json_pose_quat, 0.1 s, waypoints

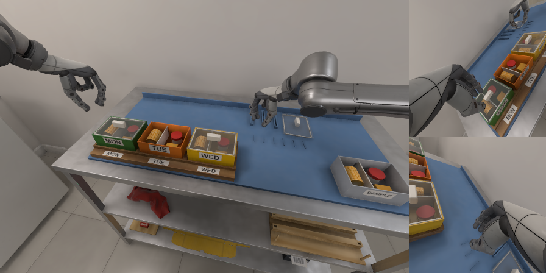R 636 -194 118, 1 3 -100, 89 45 2, 28, tips 15 29 134, 25 73 135, 7 73 135, -11 43 71. L 585 326 214, 0 0 -100, -82 57 0, 21, tips 15 -32 135, 25 -69 136, 7 -69 136, -11 -44 71. Base. Head 0 42. Camera 138 0 488, 74 0 -67, 0 -100 0
{"right": {"position": [0.636, -0.194, 0.118], "rotation": [0.006, -0.525, -0.851, -0.016], "gripper": 0.028, "thumb": [0.015, 0.029, 0.134], "index": [0.025, 0.073, 0.135], "middle": [0.007, 0.073, 0.135], "ring": [-0.011, 0.043, 0.071]}, "left": {"position": [0.585, 0.326, 0.214], "rotation": [0.001, 0.462, -0.887, 0.000], "gripper": 0.021, "thumb": [0.015, -0.032, 0.135], "index": [0.025, -0.069, 0.136], "middle": [0.007, -0.069, 0.136], "ring": [-0.011, -0.044, 0.071]}, "base": [0.000, 0.000, 0.000], "head": [-0.002, 0.732]}

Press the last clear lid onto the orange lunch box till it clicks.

{"right": {"position": [0.655, -0.233, 0.110], "rotation": [0.008, -0.452, -0.892, -0.016], "middle": [0.007, 0.073, 0.136], "ring": [-0.011, 0.043, 0.072]}, "left": {"position": [0.586, 0.327, 0.213], "rotation": [-0.001, 0.468, -0.884, 0.001], "thumb": [0.015, -0.033, 0.134], "index": [0.025, -0.069, 0.135], "middle": [0.007, -0.069, 0.135], "ring": [-0.011, -0.043, 0.072]}, "base": [0.000, 0.000, 0.001]}
